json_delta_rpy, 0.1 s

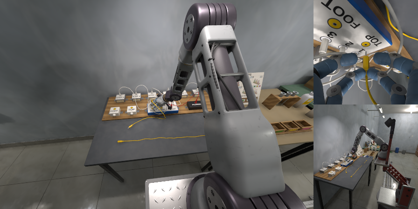R 826 143 100, 40 52 -76, -79 61 0, 22, tips 18 -19 131, 18 19 130, -18 9 145, -18 -8 145. Base. Head -6 45. Camera 231 182 692, 71 -7 -70, -10 -100 0

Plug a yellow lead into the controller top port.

{}
